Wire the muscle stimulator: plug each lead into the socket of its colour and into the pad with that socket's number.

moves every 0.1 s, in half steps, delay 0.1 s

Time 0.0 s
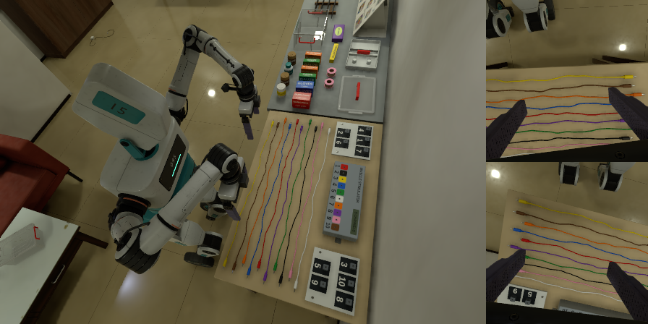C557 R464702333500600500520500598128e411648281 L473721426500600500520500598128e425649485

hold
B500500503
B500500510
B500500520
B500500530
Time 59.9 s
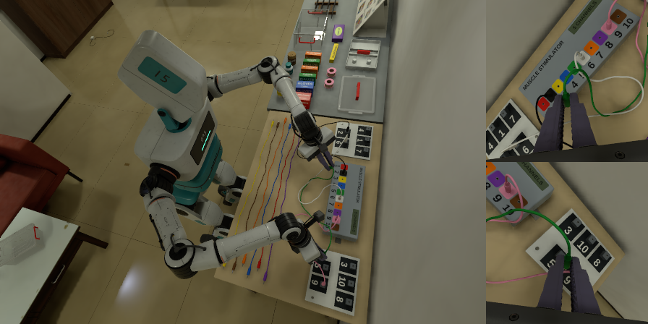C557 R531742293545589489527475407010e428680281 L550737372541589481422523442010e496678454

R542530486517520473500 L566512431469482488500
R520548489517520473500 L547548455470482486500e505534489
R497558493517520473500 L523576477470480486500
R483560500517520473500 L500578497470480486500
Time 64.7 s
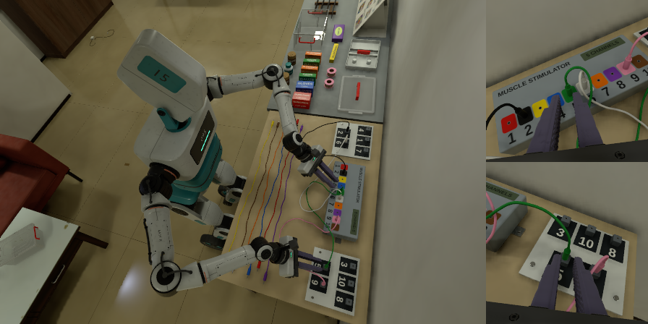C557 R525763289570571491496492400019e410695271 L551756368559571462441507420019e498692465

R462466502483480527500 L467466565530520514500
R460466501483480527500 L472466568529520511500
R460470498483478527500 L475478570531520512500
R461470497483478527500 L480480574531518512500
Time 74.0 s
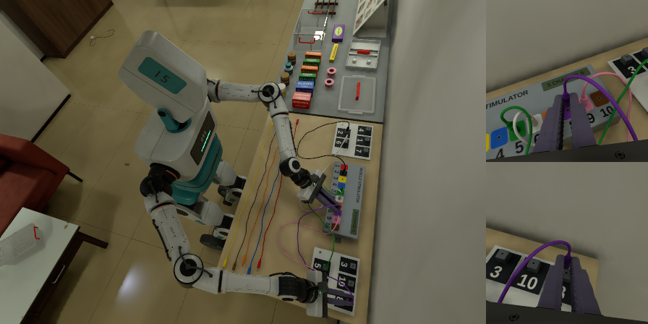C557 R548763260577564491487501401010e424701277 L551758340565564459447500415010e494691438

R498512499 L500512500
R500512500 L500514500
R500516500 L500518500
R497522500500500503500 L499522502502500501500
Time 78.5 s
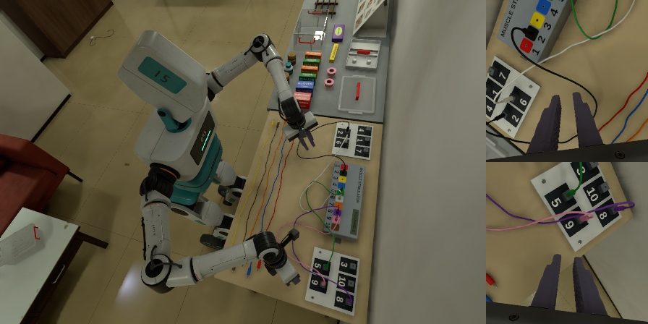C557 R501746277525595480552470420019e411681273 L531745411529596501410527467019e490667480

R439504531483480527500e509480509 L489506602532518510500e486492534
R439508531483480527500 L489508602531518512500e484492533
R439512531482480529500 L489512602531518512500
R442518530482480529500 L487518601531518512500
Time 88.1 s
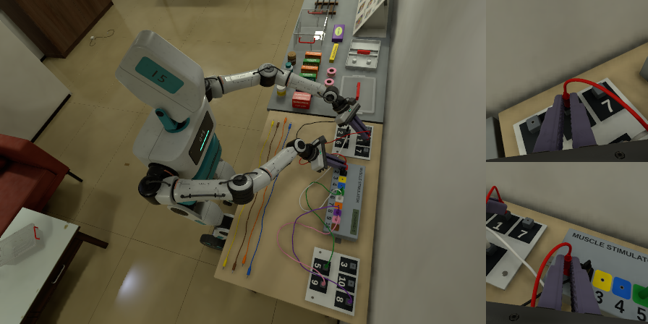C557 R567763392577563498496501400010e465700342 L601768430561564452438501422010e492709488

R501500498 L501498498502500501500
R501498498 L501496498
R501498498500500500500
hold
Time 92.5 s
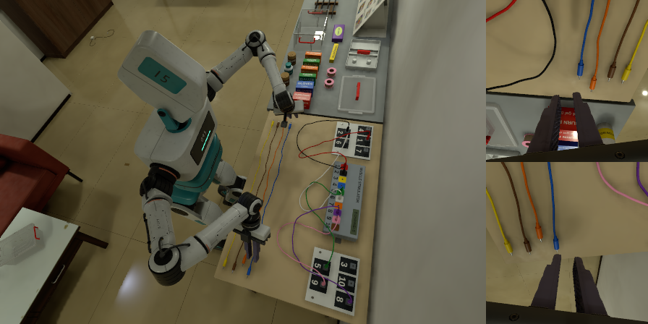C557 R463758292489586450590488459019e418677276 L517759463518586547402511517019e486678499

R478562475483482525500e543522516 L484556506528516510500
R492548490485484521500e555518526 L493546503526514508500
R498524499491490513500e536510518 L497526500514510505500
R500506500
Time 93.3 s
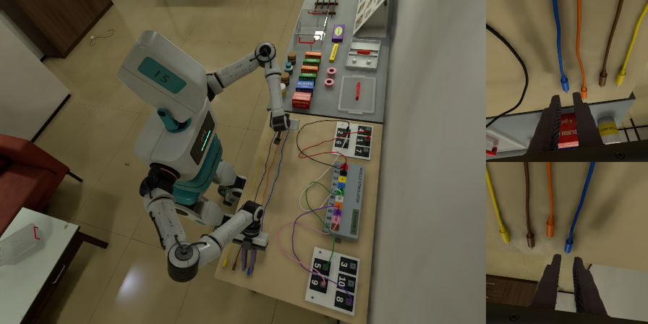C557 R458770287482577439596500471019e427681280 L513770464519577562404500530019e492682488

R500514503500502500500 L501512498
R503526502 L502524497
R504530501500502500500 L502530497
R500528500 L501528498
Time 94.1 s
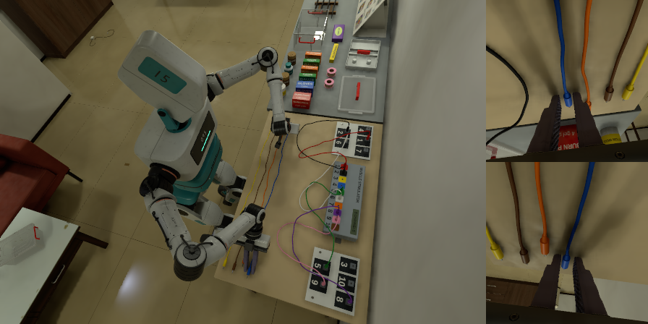C557 R459777287481577439595500470019e430685281 L514777464519576562404500529019e493687486

hold
R500504500500500500480 L500504500499500502480
hold
hold
hold
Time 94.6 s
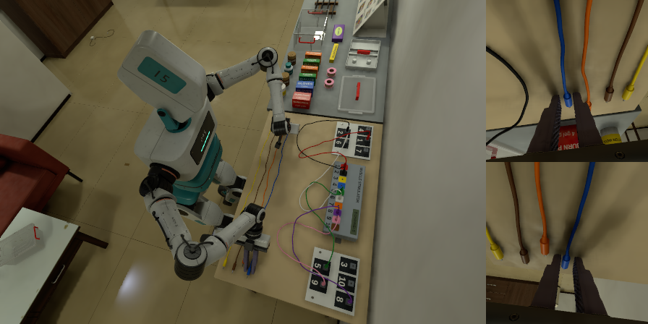C557 R459777287481576438595499470019e431685282 L514777464519577562404500529019e493687486

hold
L500504500
R506494502505504493500 L502494497494496498500
R511478505512512484500 L507476493481486492500
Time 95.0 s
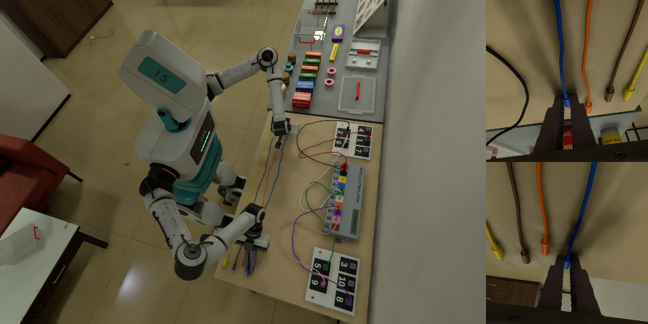C557 R459777288481577439595499470010e430685281 L514777464519577561404500529010e493686487

R520458514517518475500 L518454488474480489500
R530446526518518474500 L529442484471480489500
R544444541519518477500 L545440481471480489500
R559444556519520477500 L558444480470480486500
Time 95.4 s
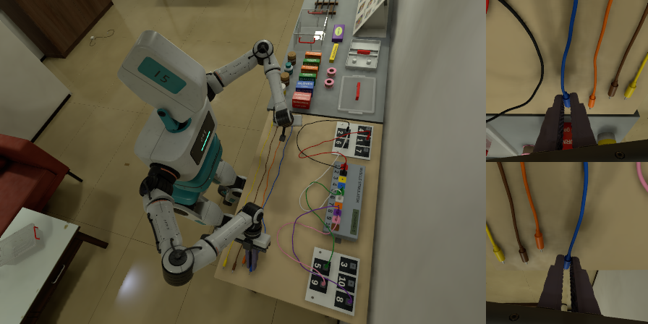C557 R464768292489586451590488457010e422680277 L519767461518586547402512514010e488681497

R566446566517520475500 L565450480470480486500
R570450571517518473500e524472522 L570458483472480488500
R571456572518518474500 L574464486472480488500
R573462573518518474500 L576468485470480486500e493496510
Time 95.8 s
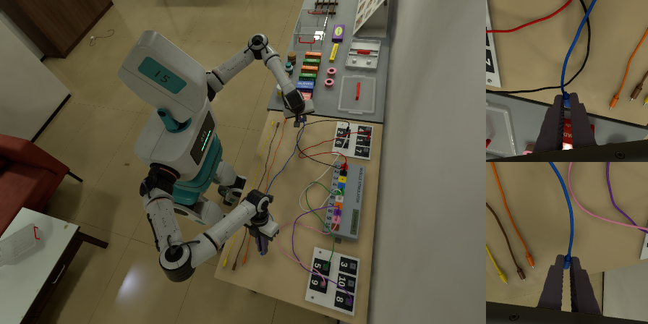C557 R477758305498593462580479444010e425676280 L531758457519593533402521497010e485680501

R574466572518520474500 L576470485470480486500e495496507
R574468572518518474500 L578474486470482486500e498500503
R573470573518518474500 L577478488472482488500
R574472572518518474500 L576476485473480486500
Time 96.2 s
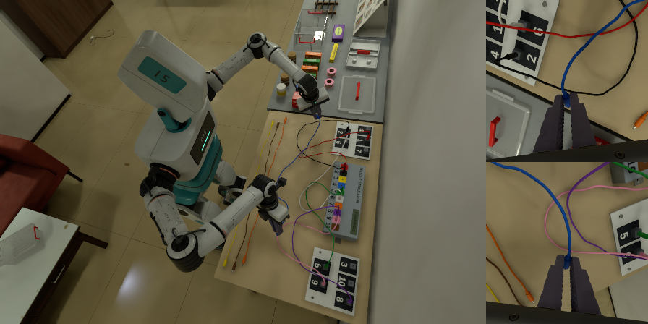C557 R495749323513596476565473429010e434673287 L550751454525596513407527475010e485679502

R575474570518518474500 L576478485472480485500
R575476570518518474500 L576480485470480486500
R577476571518518474500 L575482487470480486500
R578478570518518474500e532496535 L576484485470480486500
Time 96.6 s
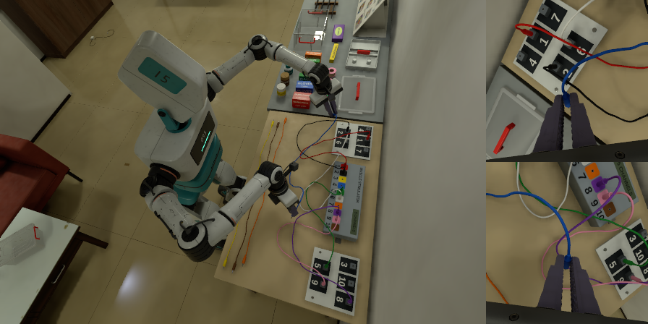C557 R511743338529595486548473417010e441673294 L567746451533594496415528455010e486682500

R579480565517520473500 L576484482470480486500
R580480564518520471500 L575486484472480485500
R583482563520518472500 L575488484473480486500
R586484558518518474500 L575488484472480488500
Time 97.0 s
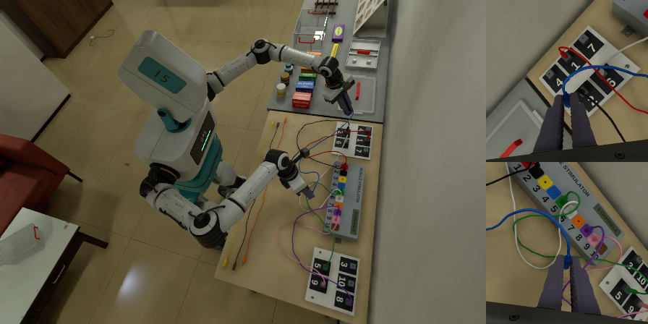C557 R529739353546589493530477407010e449673303 L584743447544588482426524437010e489685496

R588488552517518473500 L575490484470480486500
R590490549517518473500 L575494484470480486500
R594494540518518471500 L571502482470480486500
R599502530520518472500 L569514482470478486500
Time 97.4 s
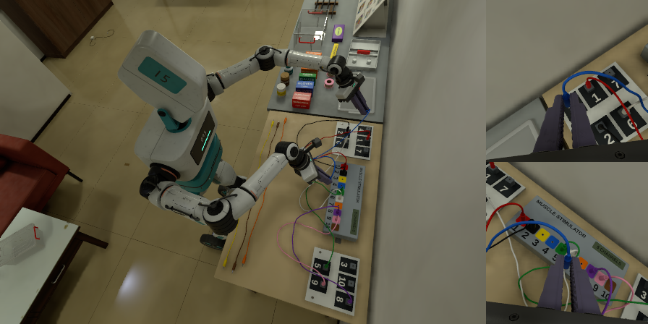C557 R548736365561579497513486402010e456678314 L600741444555579471439514422010e493691488

R583526521518518474500 L553536491472478485500
R554562514517520473500 L524560500473480486500
R520580509513514478500e509550504 L500570507478484489500
R494574508506506487500e504538498 L485566507
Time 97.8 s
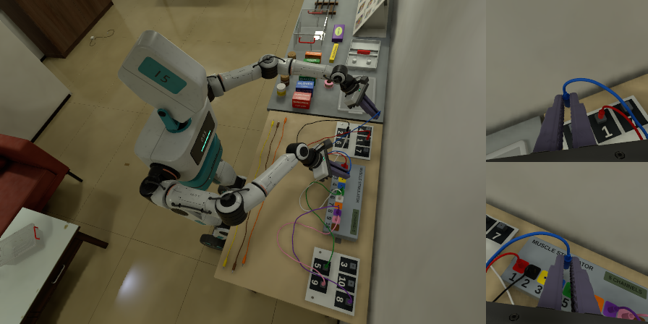C557 R563745369574567497497499400010e460688319 L609751443567566465453502412010e492700491

R482558505 L480552503
R483542503 L482540505
R489526502 L488526504
hold
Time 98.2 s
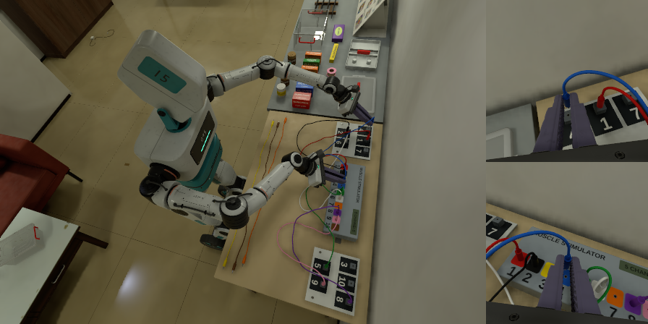C557 R560756371577564497496501400010e460693318 L605761444568564465454500411010e490703494

L499502502
hold
hold
R501506496 L500506503498500499500
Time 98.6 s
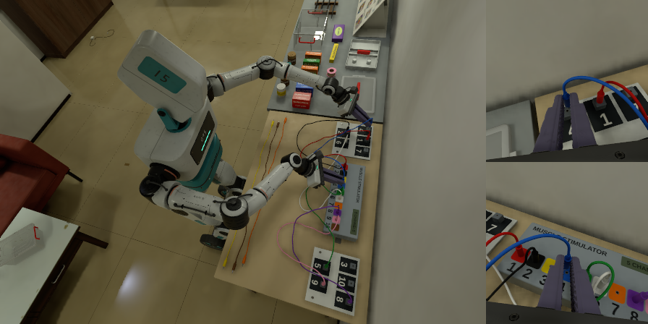C557 R560757371577564497496500400010e460693318 L605762444568564465454500411010e490703494

R500510493499500502500 L503512507
R499512494 L504512505
R500512497 L502510501
R500514497 L500514500
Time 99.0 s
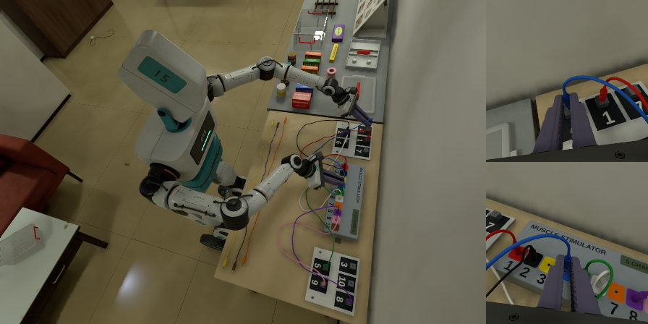C557 R560759370576565497496500400010e460694318 L605764445568564464454500411010e490705494

R500516500 L500518500
R498522499 L498520499502500501500
R497530498499500504500 L497532500504500505500
R497540498499500509500 L493548503504500508500
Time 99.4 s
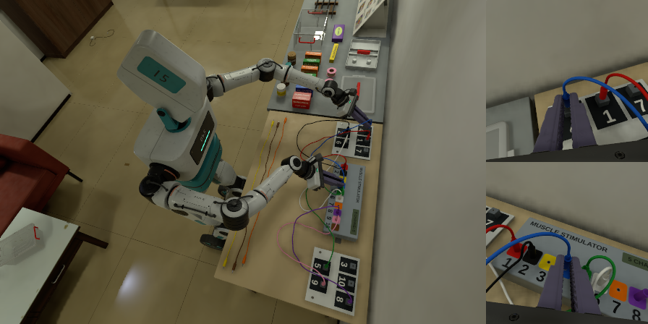C557 R560762370577564497496500400010e460696318 L605766445569563465454500411010e491707493

R495544497500502510500 L492556504505500511500
R495550497501502513500 L492564504506500512500
R496546495 L490560503508500513500
hold
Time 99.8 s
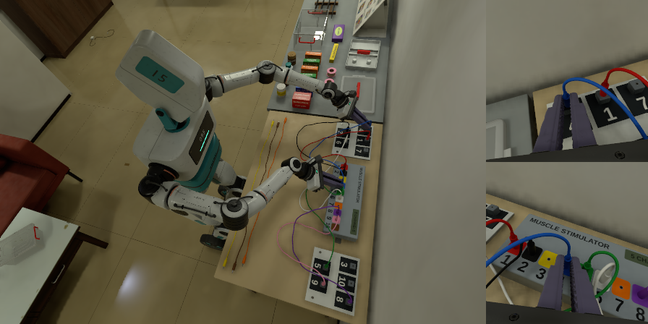C557 R560763370576565497496500400010e461698319 L605768445569563465455500411010e491708491

L489558505507502515500
hold
hold
R498532496499502509500 L493540503506502509500
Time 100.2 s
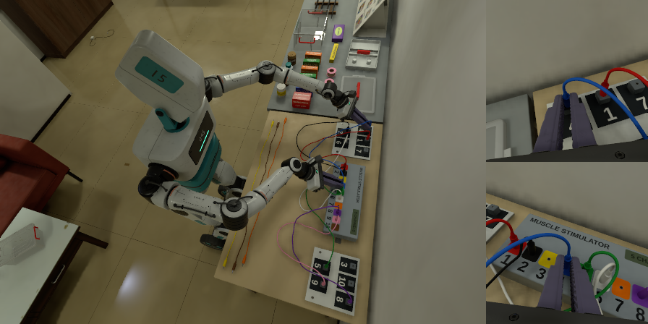C557 R560763370577564497496500400010e461698319 L605768445569563465455500411010e491709491

R500518497501502506500e500492500 L497522500504502505500
R500508497500500503500 L500510500500500503500
R501498498499500502500 L501498498499500502500
L501496498e504488498
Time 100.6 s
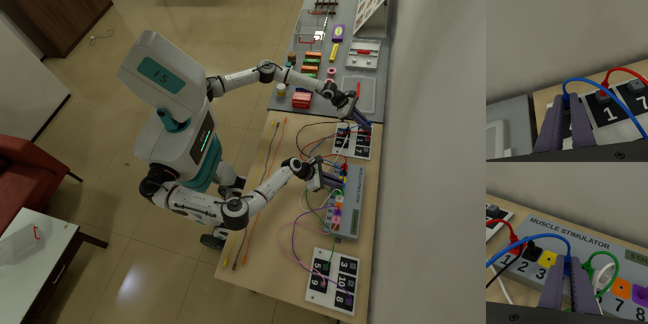C557 R560763370577564497496500400010e460696318 L605768445569563464454500411010e490708493

R501496498
hold
hold
R500498500500500500510 L501496498500500500510
R500498500500500500509 L501498498501500498509
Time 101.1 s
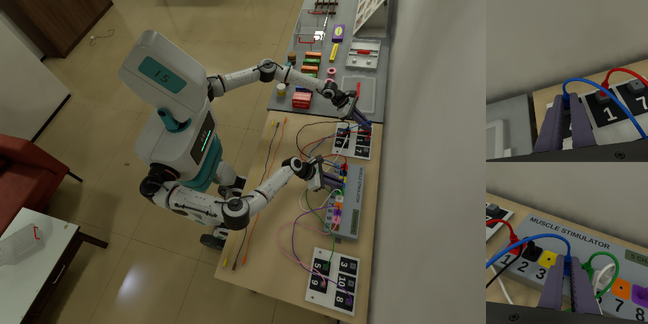C557 R560763370576565497496500400010e461696319 L605768445568564464454499411010e491706493

hold
L500498500498500499500
hold
hold
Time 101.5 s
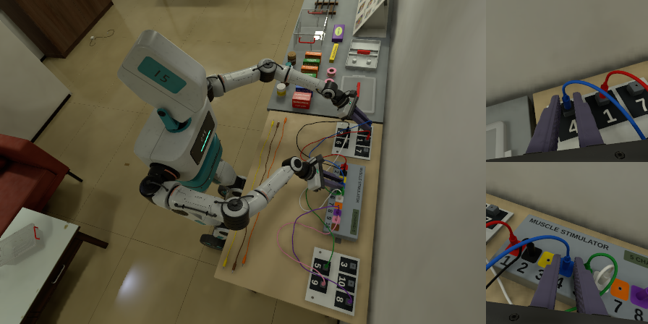C557 R560763369576565497496500400019e461695319 L606768444569563464454500411020e491706493

R493498500 L494498501
R483492500 L485492507
R472480498497496505500 L474480513508506503500
R457470494490488515500 L462470520519514508500
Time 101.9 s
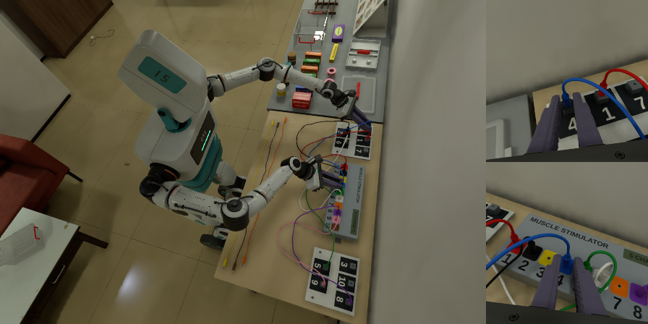C557 R558762369576565497496500400019e460695317 L604767445569563464454499411019e490705495

R443462487484484523500 L452462523526518511500
R430460475482482526500 L442460523530520514500
R421462466480480528500 L437460524530520514500
R417466459480480528500 L434462524530520514500
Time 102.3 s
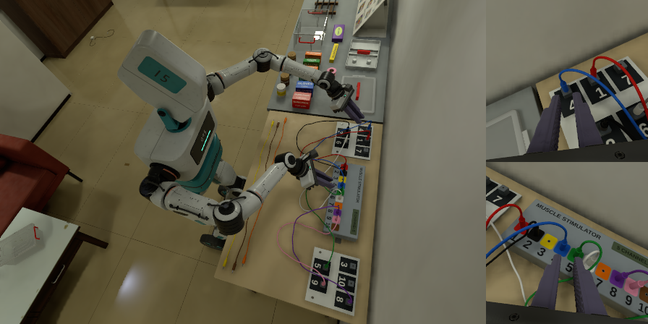C557 R547754366566575497508490401019e456684311 L594759450560574469444511418019e487697502

R417472451482482526500 L432466523530522514500
R418478447483482527500e462460461 L431470522530522514500
R420484444482480529500e461464465 L429474521530520514500
R419488441480480528500 L426478521530520514500
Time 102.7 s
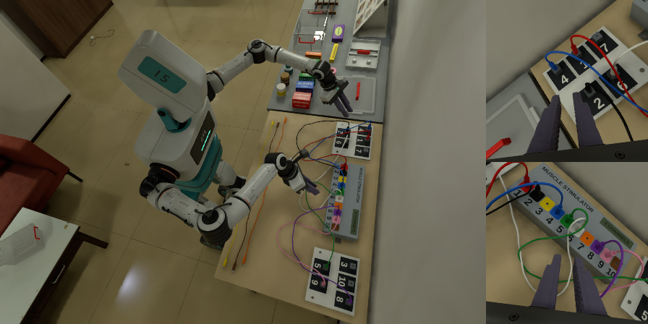C557 R527747355550587495527479406019e446673300 L578751455547586479429523434019e481688509

R418492440480482528500 L425482523530520514500
R419494438480482528500 L425486520530520514500e488476511
R422498438482482529500 L425490520530520514500e489478509
R422500438482482529500 L423492522530522514500e489482509
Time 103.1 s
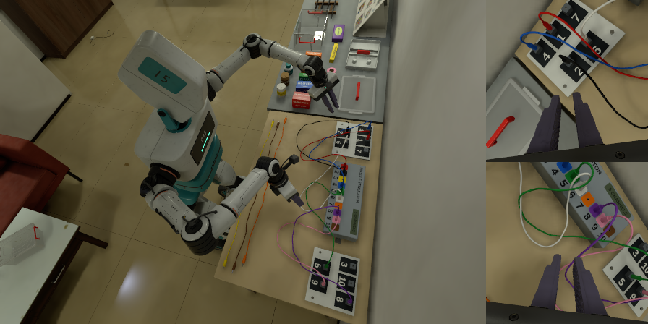C557 R509745342533594488545473415019e438669293 L561747460537593493418529451019e477684513

R420500436480482528500 L423496522531520515500
R419502438482480526500 L423498522530520514500
R421506439482480526500 L422502521528520515500
R421508439480482528500 L422504521528520515500
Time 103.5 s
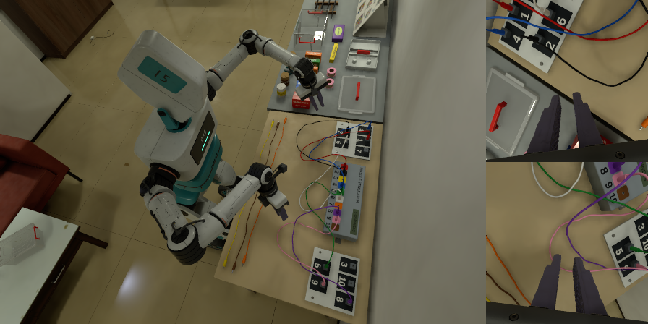C557 R492745328517596479562473427019e430668287 L545746465529595509409530471019e475682515

R422510440480482528500 L423508522530520514500
R423514439482482526500 L426514521531520515500
R425520440482482526500e474502484 L426520521531520515500e502492497
R425526440480482528500e479502488 L427526520530520514500
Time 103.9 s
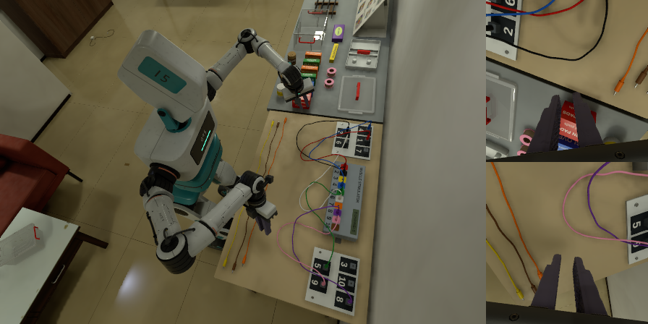C557 R477747317504595468575476439019e425669283 L530747469523594524404526489019e474681516

R427534444482482526500 L433536519530520514500
R430542446482482526500 L439546518530520514500
R440556453482482526500 L448554515530518514500
R452568464482482526500 L459564510530518514500
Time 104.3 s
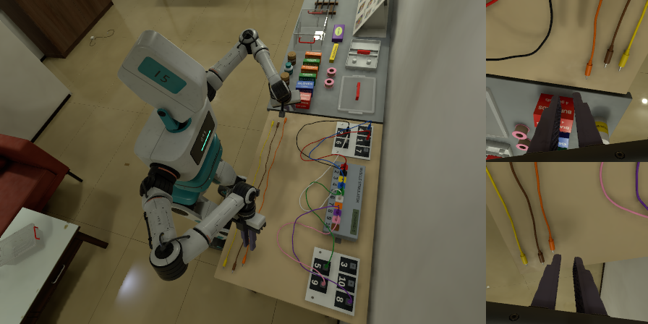C557 R459756303490588453588486455019e422673279 L514756474519588544402515512019e477682512

R468566475482482526500 L473566508530520514500
R484556488482480526500 L485556504528520512500
R495536497486484520500 L494538501520516509500e532508454
R500516500
